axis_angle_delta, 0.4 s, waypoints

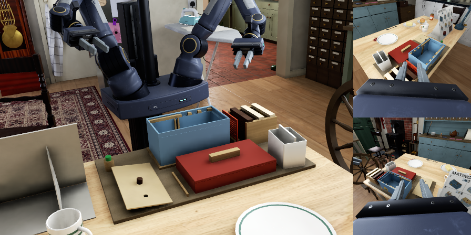R 381 -341 1141, 86 32 -39, 38 -92 9, 40. L 512 129 1030, 48 -72 -49, -84 -53 -5, 26. Camera 1518 -647 1364, -83 41 -39, 47 88 -7

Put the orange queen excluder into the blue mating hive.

right position: 3.4 -1.1 -2.9; rotation: -0.30 0.08 -0.95 27.1
left position: 3.4 -7.5 -7.9; rotation: 0.38 0.14 0.91 26.7
